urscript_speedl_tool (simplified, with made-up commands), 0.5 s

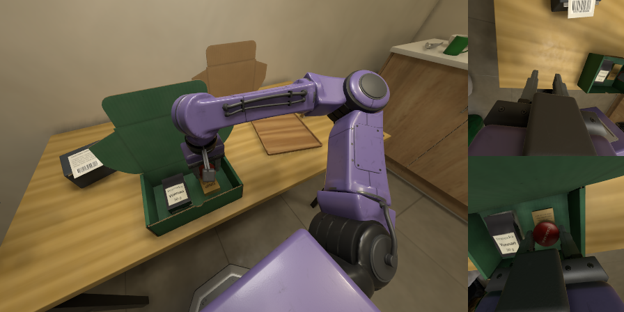R -81 369 286, -7 99 16, 90 -1 44, 50. L -453 269 109, 11 96 24, 88 -21 43, 32. Base. Head -33 47. Camera 449, 0 73 68, 100 0 0

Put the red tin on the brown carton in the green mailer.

right: speedl(in_tool([-0.004, -0.001, 0.022, 0.00, 0.00, 0.00]), a=5)
right: rq_move(125)
left: speedl(in_tool([0.000, 0.000, 0.000, 0.00, 0.00, 0.00]), a=5)
left: rq_move(168)
set_base([0.000, 0.000, 0.000])
set_head([0.00, 0.00])
